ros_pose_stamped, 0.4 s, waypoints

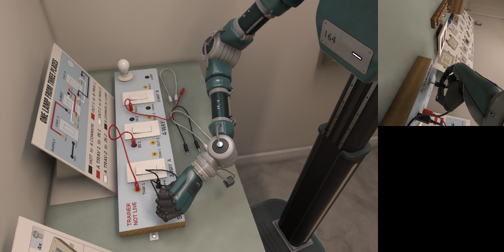R 524 -10 67, 78 -40 -49, 48 88 5, 0, tips 17 35 105, 20 56 108, 7 45 63, -10 43 56, -22 42 51. Base. Camera 609 394 787, -28 -63 -72, -92 39 1
pose: {position: {x: 0.5239, y: -0.0103, z: 0.0669}, orientation: {x: 0.225, y: 0.834, z: -0.104, w: 0.493}}
gripper: {position: 0.0003}
thumb: {thumb_x: 0.0165, thumb_y: 0.0354, thumb_z: 0.1053}
index: {index_x: 0.0199, index_y: 0.0560, index_z: 0.1080}
middle: {middle_x: 0.0068, middle_y: 0.0454, middle_z: 0.0629}
ring: {ring_x: -0.0100, ring_y: 0.0427, ring_z: 0.0561}
little: {little_x: -0.0223, little_y: 0.0421, little_z: 0.0511}
base: {forward: 0.0000, left: 0.0000, turn_left: 0.000}

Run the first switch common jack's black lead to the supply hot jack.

pose: {position: {x: 0.5188, y: -0.0086, z: 0.0642}, orientation: {x: 0.216, y: 0.808, z: -0.118, w: 0.536}}
gripper: {position: 0.0000}
thumb: {thumb_x: 0.0186, thumb_y: 0.0428, thumb_z: 0.1026}
index: {index_x: 0.0207, index_y: 0.0468, index_z: 0.1028}
middle: {middle_x: 0.0068, middle_y: 0.0454, middle_z: 0.0628}
ring: {ring_x: -0.0101, ring_y: 0.0427, ring_z: 0.0558}
little: {little_x: -0.0220, little_y: 0.0422, little_z: 0.0512}
